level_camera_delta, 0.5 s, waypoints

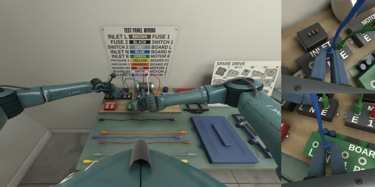R -32 453 395, -38 70 61, 85 1 52, 10. L -123 452 494, 50 71 50, 71 1 -71, 10. Base. Head 0 43. Camera 517, 0 68 73, 100 0 0

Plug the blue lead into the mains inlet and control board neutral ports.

R500514500499500499490 L500515500499500500490 B500500500 E500500
